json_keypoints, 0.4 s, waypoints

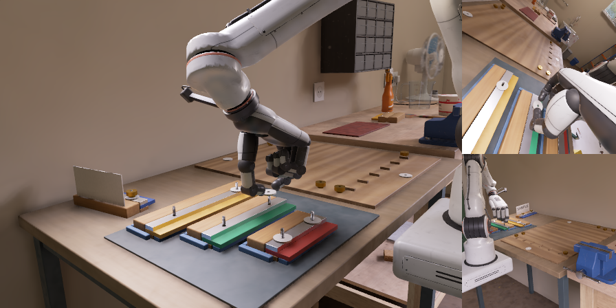R 410 275 53, -1 0 -100, -17 -98 0, 10, tips 25 44 155, 25 88 157, 9 62 94, -14 59 84, -31 57 76. Camera -38 858 317, 67 -71 -24, -73 -68 -4
{"arm": {"points": [410.4, 275.4, 172.9, 412.3, 290.1, 52.9, 407.1, 260.8, 53.0], "thumb": [24.5, 44.0, 155.1], "index": [24.8, 87.6, 156.8], "middle": [9.0, 62.3, 94.0], "ring": [-14.0, 59.3, 83.7], "little": [-30.6, 57.5, 76.0]}}

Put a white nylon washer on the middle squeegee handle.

{"arm": {"points": [410.7, 272.8, 170.7, 411.7, 282.7, 50.7, 408.3, 263.0, 50.8], "thumb": [24.6, 46.9, 153.9], "index": [25.0, 84.6, 155.6], "middle": [9.0, 62.3, 94.2], "ring": [-14.1, 59.2, 83.6], "little": [-30.4, 57.9, 75.5]}}
